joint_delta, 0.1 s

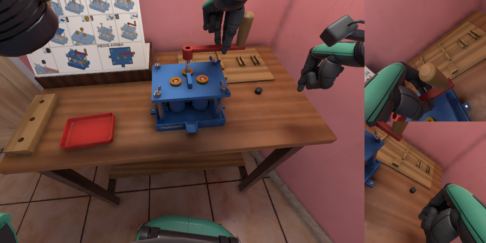R joints 128 78 -113 131 70 -68 55, 464 -243 992, 0 1 -100, 100 4 0, 0, tips 21 44 80, 18 48 125, 6 43 75, -10 40 66, -22 39 59. L joints 109 12 -87 85 66 -93 84, 553 -49 1039, -5 -2 -100, -98 -21 5, 13, tips 15 -32 124, 23 -60 125, 6 -60 125, -10 -43 56, -22 -42 51. Torso joints 226. Base. Head 6 46. Camera 141 9 1266, 58 8 -81, 11 -99 -2

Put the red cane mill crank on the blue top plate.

Rt500500500i500499500m500501500r500500500l500500500 L491505493511484512512487t502480493i498511496m500509496r500500500l500500500 B500500500
